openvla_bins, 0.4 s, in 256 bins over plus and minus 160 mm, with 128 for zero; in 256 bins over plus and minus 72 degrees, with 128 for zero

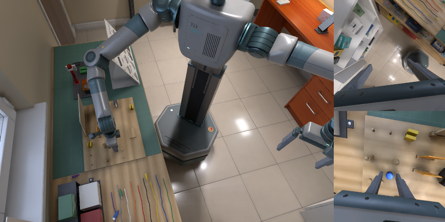R -297 201 1210, -5 54 84, -26 -82 51, 47. L 484 164 770, -5 54 84, -87 -43 22, 128. Base. Camera 1928, 5 -54 -84

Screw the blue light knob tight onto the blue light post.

128 129 129 128 128 128 14 128 128 128 128 128 128 255 128 128 128
